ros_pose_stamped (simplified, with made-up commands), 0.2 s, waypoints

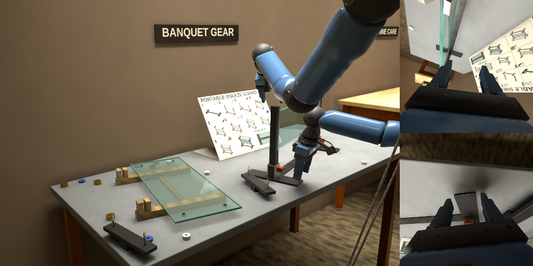R 454 -78 51, 21 -4 -98, -28 96 -10, 62. L 654 -133 295, 24 -53 -81, 88 47 -4, 62. Base. Camera -326 948 532, 78 -57 -25, -59 -80 -2
right_pose: {position: {x: 0.4544, y: -0.0775, z: 0.0513}, orientation: {x: -0.146, y: 0.983, z: -0.035, w: 0.102}}
right_gripper: {position: 0.0624}
left_pose: {position: {x: 0.6544, y: -0.1327, z: 0.2950}, orientation: {x: 0.482, y: 0.821, z: -0.174, w: 0.250}}
left_gripper: {position: 0.0624}
base: {forward: 0.0000, left: 0.0000, turn_left: 0.000}

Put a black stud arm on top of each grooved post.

right_pose: {position: {x: 0.4593, y: -0.0673, z: 0.0540}, orientation: {x: -0.123, y: 0.986, z: -0.033, w: 0.108}}
left_pose: {position: {x: 0.6557, y: -0.0816, z: 0.2847}, orientation: {x: 0.450, y: 0.840, z: -0.166, w: 0.253}}
